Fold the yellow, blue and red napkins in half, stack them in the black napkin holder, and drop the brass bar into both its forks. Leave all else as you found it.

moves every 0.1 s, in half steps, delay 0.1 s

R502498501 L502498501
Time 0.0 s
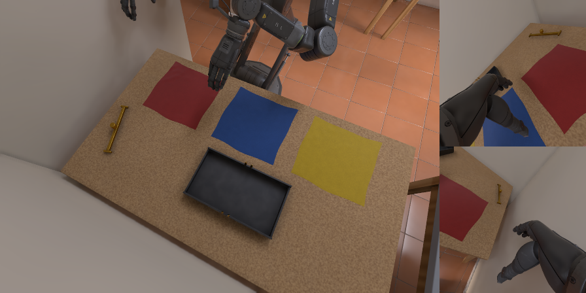C569 R421639453500600500439500421096t515488623i521606624m504606625r487607622l472604602e446653517 L498648376500600501561499579096t515512623i521394624m504394625r487393622l472396602e583637395

B501502501
B505508502
B510516504
B515524506
B520532508
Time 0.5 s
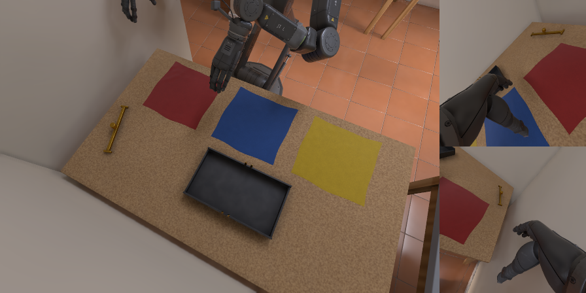C569 R424639447500600500440500420096t515488623i521606624m504606625r487607622l472604602e448653510 L501648370500600500560500580096t515512623i521394624m504394625r487393622l472396602e586637389

B524539510
B528545512
B531550514
B533555514
B535558515
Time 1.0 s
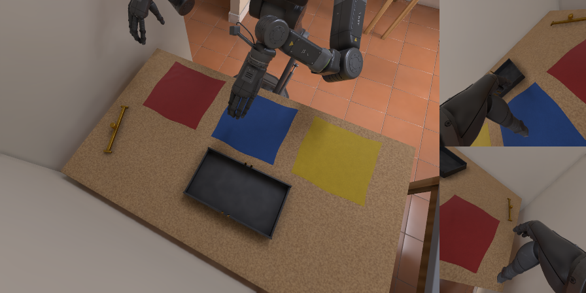C569 R437639414500600500443500418096t515488623i521606624m504606625r487607622l472604602e458653479 L518648341500600501557499582096t515512623i521394624m504394625r487393622l472396602e602637364

B536560516
B537561516
B537561516
B537560516
B535558515
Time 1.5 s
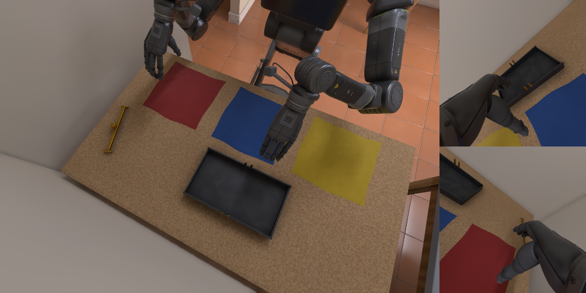C569 R457639373500600500448500415096t515488623i521606624m504606625r487607622l472604602e474653439 L541648305500600501552499586096t515512623i521394624m504394625r487393622l472396602e624637332

B532554514
B530550513
B527544512
B524538510
B519531508
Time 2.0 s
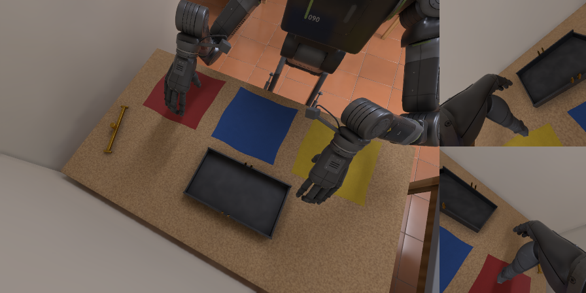C569 R474639340500600500452500412096t515488623i521606624m504606625r487607622l472604602e488653408 L562648276500600501548499588096t515512623i521394624m504394625r487393622l472396602e642637309

B515523506
B510515504
B505508502
hold
hold
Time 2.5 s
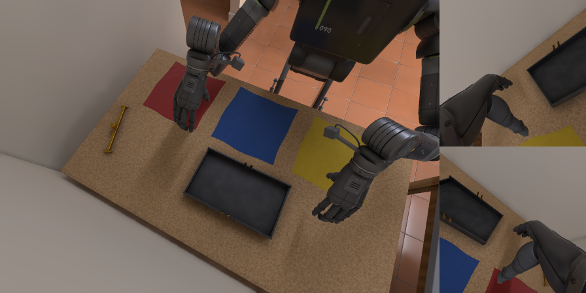C569 R479639332500600500453500412096t515488623i521606624m504606625r487607622l472604602e492653399 L568648269500600501547499589096t515512623i521394624m504394625r487393622l472396602e648637302

hold
hold
hold
hold
hold
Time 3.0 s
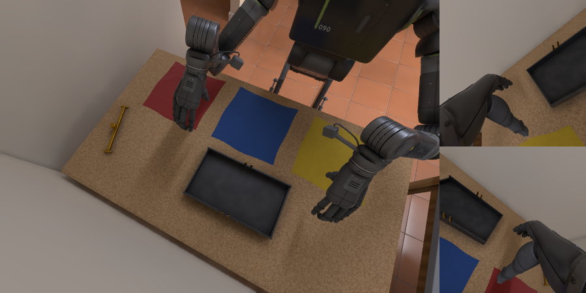C569 R479639332500600500453500412096t515488623i521606624m504606625r487607622l472604602e492653399 L567648269500600501546499589096t515512623i521394624m504394625r487393622l472396602e648637302

hold
hold
hold
R515502496t500501500i500499500m500499500r500499500l500499500e494498505 L509500501t500499500i500501500m500501500r500501500l500501500
R528506491t500506501i500494501m500493500r500493500l500495503e490494510 L516504501t500494501i500506501m500507500r500507500l500505503
R554514482t500512501i500489501m500488500r500488500l500492504e488492511 L529508503t500489501i500511501m500512500r500512500l500508504
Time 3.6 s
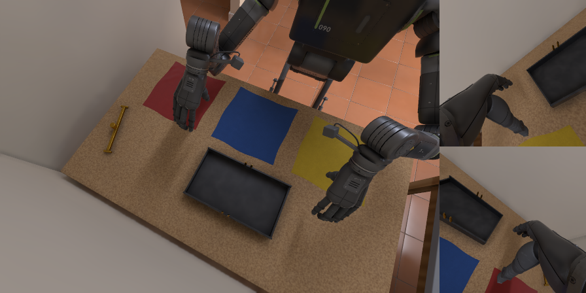C569 R480640331500600500453500412096t515489623i521604625m504606625r487606622l472603603e491653400 L568648269500600501546499589096t515511623i521396625m504394625r488394622l472397603e649637302

R573520475t500515501i500486501m500488500r500488500e488490506 L541512504t500485501i500514501m500512500r500512500
R592528466t500513500i500488500m500488500r500488500l501493503e488488499 L553518505t500487500i500512500m500512500r500512500l501507503
R600530462t500512500i500489500m500488500r500488500l501493503e487480491 L557518503t500488500i500511500m500512500r500512500l501507503
R605532461t500506500i500491500m500489500r500489500l500489503e498486474 L558520504t500494500i500509500m500511500r500511500l500511503
R607534462t500506500i500495500m500495500r500495500e521502459 L558520504t500494500i500505500m500505500r500505500
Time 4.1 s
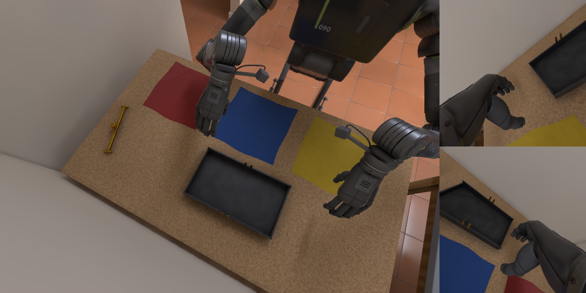C569 R499646324500600500453500412062t515509624i521585626m504586625r488586622l473592608e489650399 L579652269500600501547500589062t515492624i521415626m504414625r488414622l473408608e661639305

R608534461t500501500i500500499m500500499r500497500l500494500e544516448 L558520504t500499500i500500499m499500500r500503500l500506500
R608534461t500511499i500496499m500498499 L558520504t500489499i500504499m500502499
R607532462t500501500i500498500m500498500 L560518505t500499500i500502500m500502500
R607532462t500506499i500496500 L560520505t500494500i500505501m500503500r500501500
R605532461t500497501i500501501 L559520507t500503500i500499500m500501500
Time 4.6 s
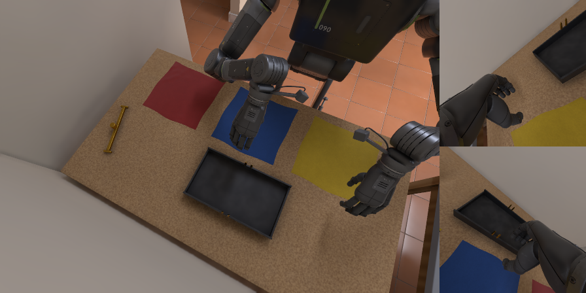C569 R524654314500600500453500412050t515516624i521580625m504581625r488581622l473583609e501654386 L593658270500600501547500589050t515484624i521420625m504419625r488419622l473417609e676640310

R605532461t500497500e545494449 L557522506i500499500
R601534463e521472449 L555524504
R594538466e509458448 L553526505
R591542468e517460448 L550532505
R585542469e534478455 L545536505
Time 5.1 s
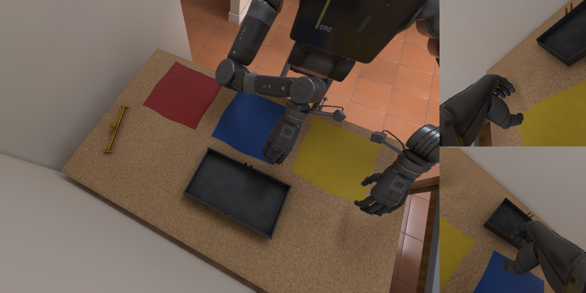C569 R549663304499600500453500412053t515513624i521581626m504581625r488581622l472583609e509648373 L606664270500600501547500589052t515487624i521420625m504420625r488419622l473417609e691637318

R581544471e551496465 L544542504
R573542473 L540540506
R557532481 L531532504
R538522487 L521522505
R518510495 L509510501
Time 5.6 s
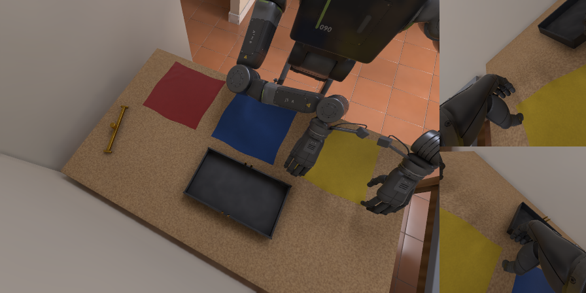C569 R566673297500600500453500412053t515513624i521581626m504581625r488581622l472583609e520648367 L616673271500600501546500589052t515487624i521420625m504420625r488419622l473417609e699634324

R506504499
L499498502
hold
hold
hold
hold
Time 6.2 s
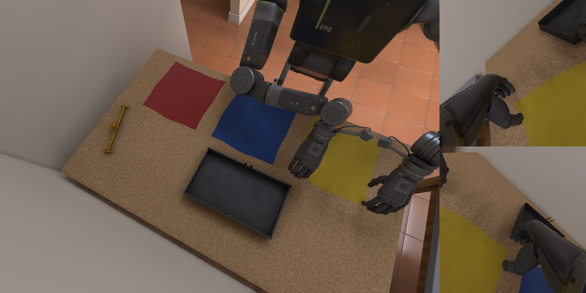C569 R568674296500600500453500412053t515513624i521581626m504581625r488581622l472583609e520649367 L617674271500600501546500589052t515487624i521420625m504420625r488419622l473417609e700634324

R498496503 L498496503
hold
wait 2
R499508502 L500508500
R500522503 L500522500498502499500
R502540504502502501500 L501538498
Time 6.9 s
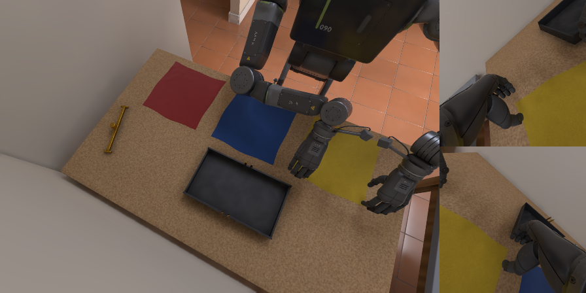C569 R568676297500600500453500412053t515513624i521581626m504581625r488581622l472583609e520650368 L617676271500600500547500588052t515487624i521420625m504420625r488419622l473417609e700635325

R503546502 L501546498500504500500
R502544501500502500500 L500544497
R500536503 L500536500500502500500
R498526503 L499524502
R499518502 L499516502
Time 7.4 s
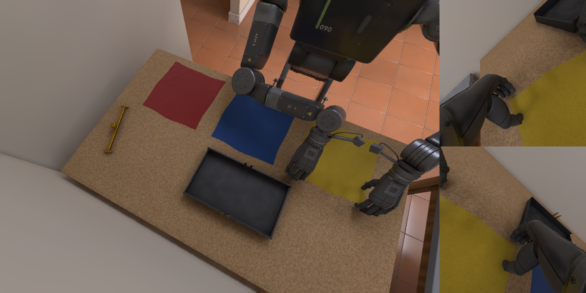C569 R569685297500600501452500412053t515513624i521581626m504581625r488581622l472583609e522653370 L617685270500600500548500587052t515487624i521420625m504420625r488419622l473417609e699638327

R499508502 L499510502
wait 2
R499502502
Ri500500499
Rt500505500i500495499m500495500r500495500l500495500 Lt500495500i500505500m500504500r500505500l500505500
R500500500i500495500 L496500502
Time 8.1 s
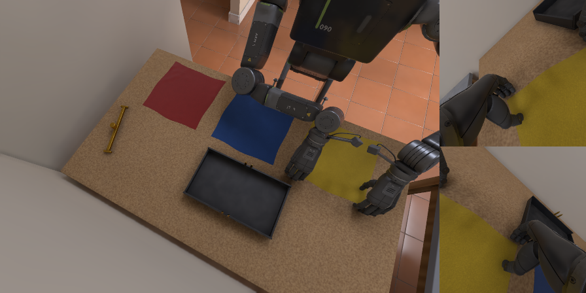C569 R569686297500600500452500412052t515513624i521579625m504580625r488580622l473582609e522654371 L617687270500600500548500588051t515486624i521420625m504421625r488420622l473418609e699638327

Ri500495500r500495500l500495500 Lm500504500r500505500l500505500
R500500500t500505500i500496500m500495500r500495500l500495500 Lt500496500i500505500m500504500r500505500l500505500
Rt500504500i500495500m500495500r500495500l500495500 Lt500496500i500505500m500504500r500505500l500505500
Rt500504500m500495500r500495500l500495500 Lt500496500i500505500m500504500r500505500l500505500
Rt501505500i500496500m500495500r500495500l500495500 Lt500495500i500505500m500504500r500505500l500505500
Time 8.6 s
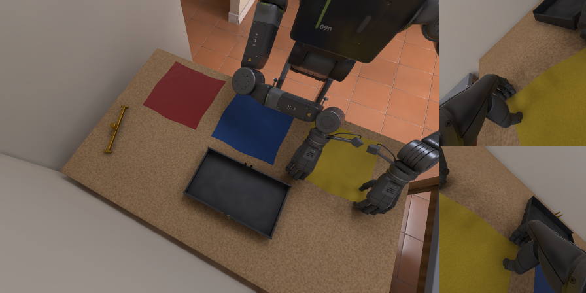C569 R569686297500600500452500412040t514518624i521574625m504572625r488572622l472573609e522653371 L617687270500600500548500588041t515483624i521426626m504428625r488429622l472426609e699638327

Rt501505500i500495500m500495500r500495500l500495500 Lt500495500i500506500m500504501r500505500l500505500
Rm500495500r500495500l500495500 Lt500495500i500506500m500504501r500505500l500505500
R499500504t500506500i500495500m500495500r500495500l500495500 L499502504t500494500i500507500m500505500r500505500l500505500
R501500506t500505500i500494500m500495500r500495500l500495500 L501502506t500495500i500506500m500506500r500505500l500505500
Rt500505500i500494500m500495500r500495500l500495500e498496496 L501502508t500495500i500506500m500506500r500505500l500505500
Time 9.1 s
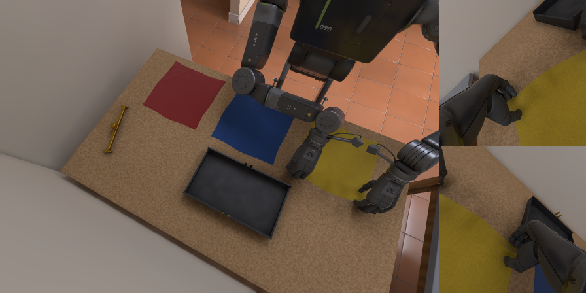C569 R569686297500600500452500412029t515523625i521569626m504564625r488564622l472565609e522654371 L617686270500600500548500588029t515477625i521434626m504432626r488437622l472434609e699638327

R501502506t500506500i500493500m500495500r500495500l500495500 L501502508t500494500i500507500m500506500r500505500l500505500
R501502508t500506500i500492499m500495500r500495500l500495500 L501502508t500494500i500507500m500502500r500505500l500505500
Rt500506500i500491499m500495500r500494500l500495500 L503502507t500494500i500507499m500501499r500505500l500505500
R503502509t500506500i500491499m500495500r500494500l500495500 L503502507t500494500i500508499r500505500l500505500
Rt500506500i500493500m500495500r500494500l500495500 L501502508t500494500i500503499r500505500l500505500
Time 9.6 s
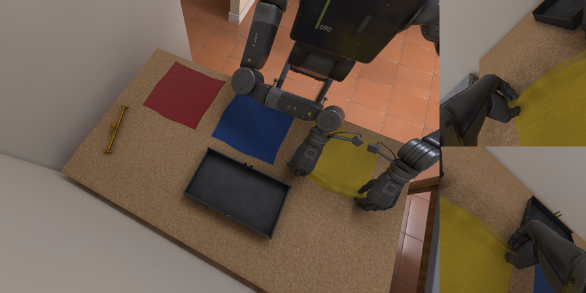C569 R569686298500600500452500412012t515531625i521560626m504556625r488555622l472558609e522653371 L617686271500600500548500588015t515469625i521442626m504435625r488444622l472442609e700638327

R501502506t500506500i500494500m500495500r500494500l501495500 L501502508t500494500r500505500l500505500
R499500504t500506500i500494500m500495500r500494500l501495500 Lt500494500r500506500l501505500
Rt500507500i500493500m500495500l500495500 Lt500494500r500506500l501505500
Rt500507499i500494499m500495500l500496500 L500500503t500494499
Rt500509499i500494498 Lt500493499
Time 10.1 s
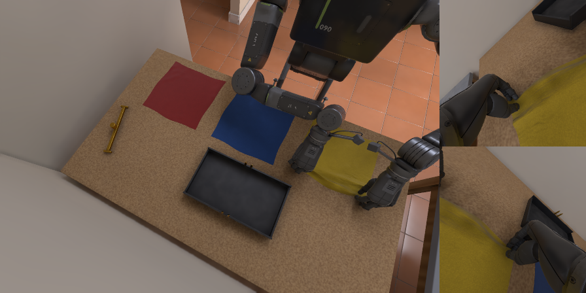C569 R570686299500600500452500412000t515536626i521551626m504551626r488547622l472550609e522653371 L618686272500600500548500588007t515461625i521442626m504435625r488453622l473450609e701637328

Ri500497499m500498499 Lt500493499l500501500
Rt501512496i500495498m500497498
Rt502518494i499492497m500495497 Lt500496500
Rt502521492i499490496m501493496 L499498502t500499500r500495500l500498500
Rm501493497 L499488502t500507501i500495500m500496500r500492500l498491501
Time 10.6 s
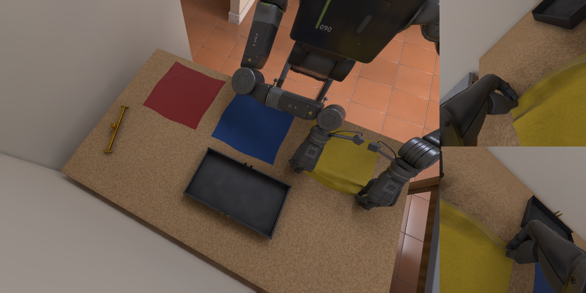C569 R570686299500600500452500412000t515536626i521549625m503550626r488547622l472549609e522653371 L618686272500600500548500588001t515454624i521442626m504435625r488453622l473451609e701637328

L497476500t500522502i500485501m500489501r499474502l498478502
L495462497t500529500i500479500m500486500r500474500l500471500
L495460494t500524499i500483500m500489500
L494460491t500514498i500491499r501490498
L495466489r500494499l501495499
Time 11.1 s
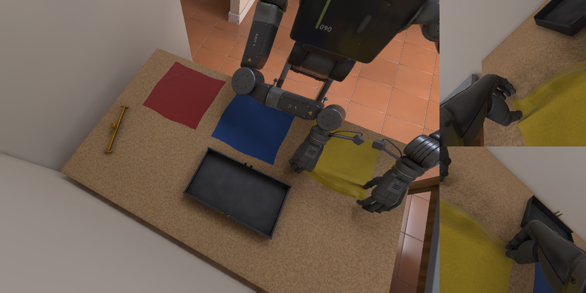C569 R570686299500600500452500412000t515536626i522548625m504550626r488547622l472549609e522653371 L617680271500600500548500588049t515484625i521420626m504420625r488423622l472420610e700635326

L496476492r500496500
hold
hold
hold
L500512510496500502500
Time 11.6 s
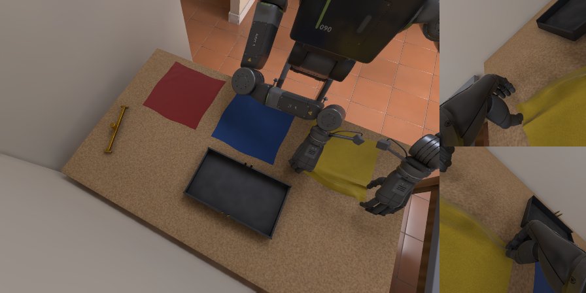C569 R570686299500600500452500412000t515536626i522548625m504550626r488547622l472549609e522653371 L617677270500600500548500588052t515487624i521420625m504420625r488419622l473417609e700635325

L503526517492500504500
L503536519492500504500
L502536514493500503500
L500532507
L499526502
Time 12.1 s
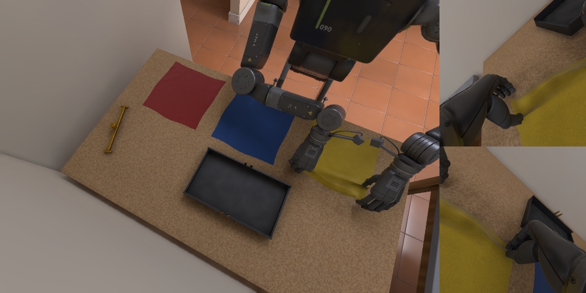C569 R570686299500600500452500412000t515536626i522548625m504550626r488547622l472549609e522653371 L618684273498600495548505587052t515487624i521420625m504420625r488419622l473417609e703636329

L495516494
L491506489
L492500490
hold
Lt501497500
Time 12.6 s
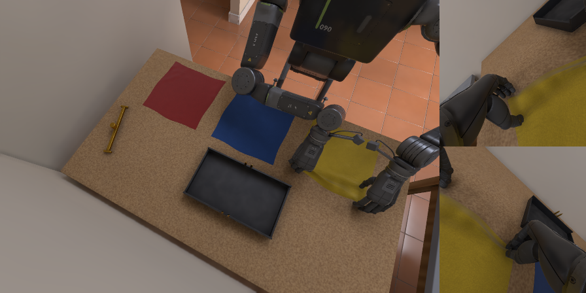C569 R570686299500600500452500412000t515536626i522548625m504550626r488547622l472549609e522653371 L617686271498600496548505587055t514489624i521420625m504420625r488419622l473417609e701638329

Lt501496500
Lt501495500
L498500499500500500500
L498504499505498496500t501495501
L497504498508498496500t501495501
L497504498507500497500t501494500
hold
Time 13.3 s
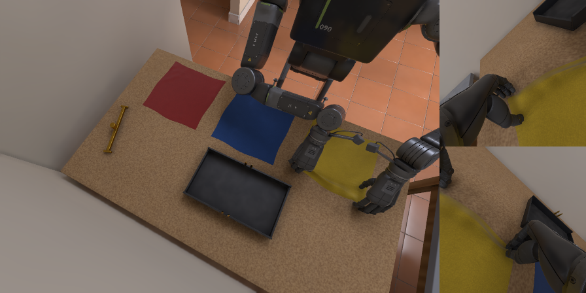C569 R570686299500600500452500412000t515536626i522548625m504550626r488547622l472549609e522653371 L617686271500600499548501588053t515488625i521420625m504420625r488419622l473417609e699639327

hold
hold
L497502500t501498500i500504500m500504500r500504500l500504500
Lt500499500i500505500m500505500r500505500l500505500
L496502502i500505500m500505500r500505500l500505500
Lt500499500i500505500m500505500r500505500l500505500
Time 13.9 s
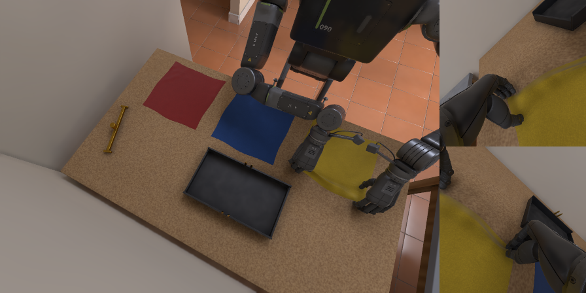C569 R570686299500600500452500412000t515536626i522548625m504550626r488547622l472549609e522653371 L616687271500600500548500588049t514488625i521424625m504424625r488424622l472422609e699639327

Li500505500m500505500r500505500l500505500
Li500505500m500505500r500505500l500505500
Li500505500m500505500r500505500l500505500
Li500505500m500505500r500505500l500505500
Li500505500m500505500r500505500l500505500
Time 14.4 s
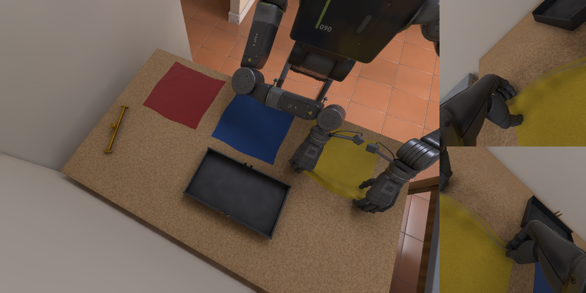C569 R570686299500600500452500412000t515536626i522548625m504550626r488547622l472549609e522653371 L616687271500600500548500588041t514488625i521432625m504432625r488432622l472430609e699639327

L499502504i500505500m500505500r500505500l500505500
L501502506t501499500i500505500m500505500r500505500l500505500
L501502506i500506500m500506500r500505500l500505500
L501502508i500507500m500506500r500505500l500505500
L501502508501500498500i500508499m500506500r500505500l500505500
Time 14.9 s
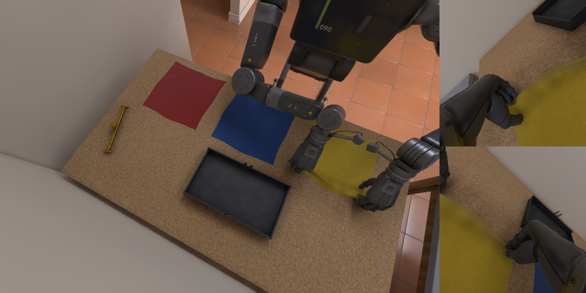C569 R570686299500600500452500412000t515536626i522548625m504550626r488547622l472549609e522653371 L616686272499600499548501588034t514488625i521436627m504441626r488440622l472438609e700638328

L501502508i500510499m500506500r500505500l500505500
L501502508i500509499m500506500r500506500l500505500
L501502508i500508499m500506500r500506500l500506500
L503502507i500508499m500506500r500506500l501506500
Li500506499m500501499r500506500l501506500
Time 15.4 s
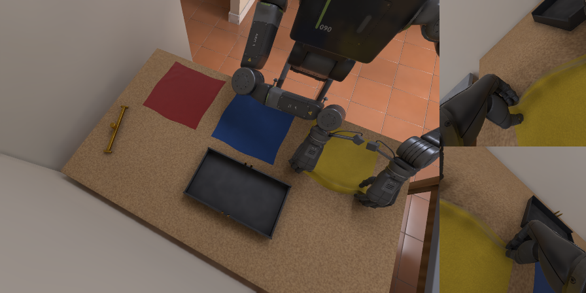C569 R570686299500600500452500412000t515536626i522548625m504550626r488547622l472549609e522653371 L617686273500600499548501588024t515487625i521448626m504448626r488449622l472447609e700638328

Li500506499
Lt501486499i499503499m501504499l500503500
L500500503t500490500m500503500
Lt500487500m500505500
Lt500490500i500499500
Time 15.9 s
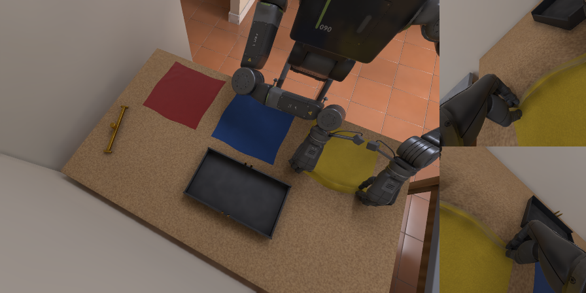C569 R570686299500600500452500412000t515536626i522548625m504550626r488547622l472549609e522653371 L617686273500600500548501588009t515476624i520454624m504451626r488453622l472451610e701638328

Lt500490500
Lt500491500
Lt500492500
Lt500492498i501500500m500503499
Lt501486496i500503499m501504498
Lt501481494i499506498m501505497
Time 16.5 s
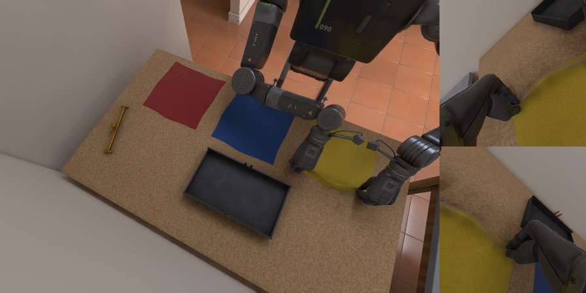C569 R570686299500600500452500412000t515536626i522548625m504550626r488547622l472549609e522653371 L617686273500600500548500588000t515469625i521455624m504453626r488453622l472451610e701638328

hold
hold
R499488502 L498488499
R499472502 L498472499
R500446500501498498500 L497448500500502500500
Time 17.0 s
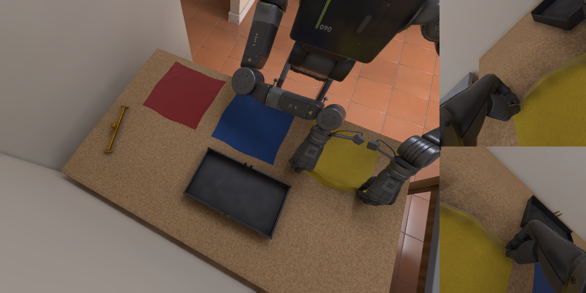C569 R570684299500600500452500412000t515536626i522548625m504550626r488547622l472549609e522653370 L617685273500600500548500588000t515467625i520453624m504453625r488453622l472451610e701637328

R499428502501496498500 L498428503501504498500
R500412503501494498500 L498412503501508498500
R500406503503492500500e497456466 L499404502504508498500e505456475
R503406502504492498500e487440459 L499404502504508498500
R502412501503492500500e478426458 L499410502504508498500
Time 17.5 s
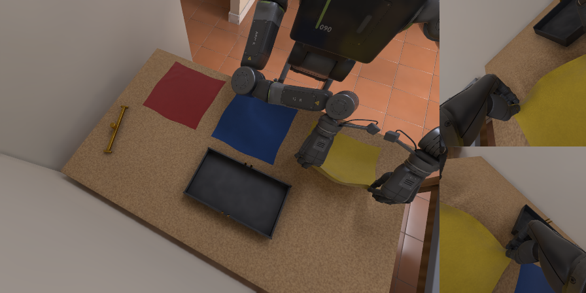C569 R570665299501600502457502410000t515536626i522548625m504550626r488547622l472549609e520644364 L617665273501600502553498585000t515467625i520453625m504453625r488453622l472451610e702629323

R502432501503494500500e476430464 L499430502
R500452503503496500500e479442474 L499452502501504498500
R500474503 L499474502
L499488502500502500500
hold
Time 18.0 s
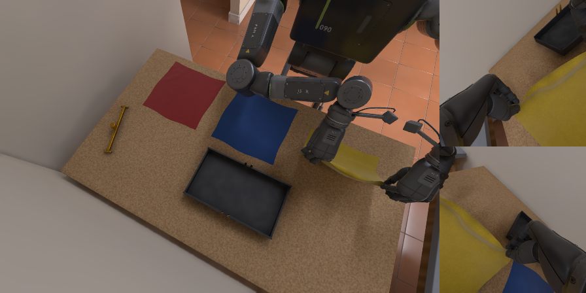C569 R571654299501600504459504409000t515536626i522548625m504550626r488547622l472549609e516633358 L617655273502600503555497583000t515467625i520453625m504453625r488453622l472451610e701626320

R499498502
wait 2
R499488502e495484494 L498488503
R499474502e489464488 L498474503
R499446502e480430479 L498446503
R498418503e479400474 L499420502
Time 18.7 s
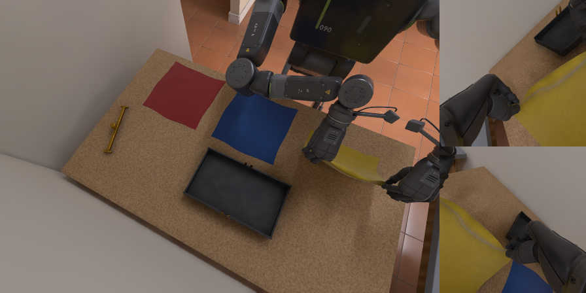C569 R571652299501600504459504409000t515536626i522548625m504550626r488547622l472549609e515627356 L617652273502600503556497583000t515467625i520453625m504453625r488453622l472451610e700625319

R498394503e477374474 L499394502
R496382502e482362480 L496382502
R490376500e481356492 L490376500
R481376499497500500500e481352506 L481378499499500502500
R467382494494500501500e475358522 L468382497496500502500e441454444
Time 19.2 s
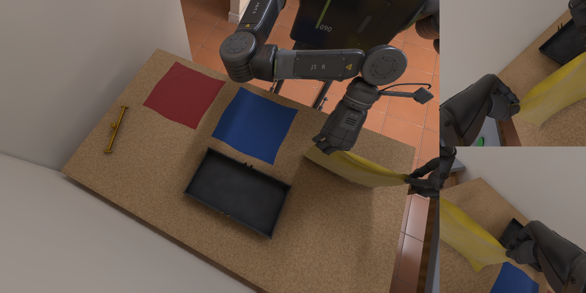C569 R570626299501600504459504409000t515536626i522548625m504550626r488547622l472549609e509595353 L616627273502600503556497583000t515467625i520453625m504453625r488453622l472451610e691619309

R454390492493498503500e472370537 L456392494496500502500e447432451
R439414489493498503500e465412539 L439416489493500503500e448440456
R426440487491500503500e459454537 L427442486492500504500e441456462
R410472482491500503500e449494538 L410470482488498506500e440472468
R399488476488500504500e444510539 L398486478487498508500e435484472
